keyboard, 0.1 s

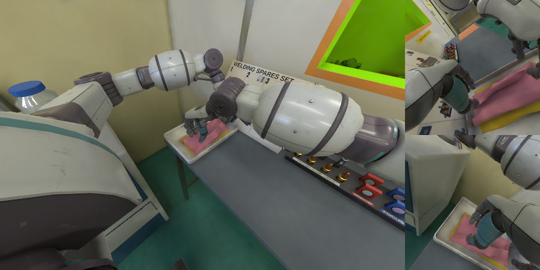R -25 408 402, 0 100 1, -69 -1 72, 30, tips 21 33 153, 30 83 155, 5 83 155. L 102 409 528, -1 100 1, -70 -1 72, 30, tips 21 -33 153, 30 -83 154, 6 -83 154. Base. Head 48 45. Camera 485, 0 71 71, 100 0 0

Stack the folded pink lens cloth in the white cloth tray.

R> d1 f3 w1 L> a2 f2 s1 q1
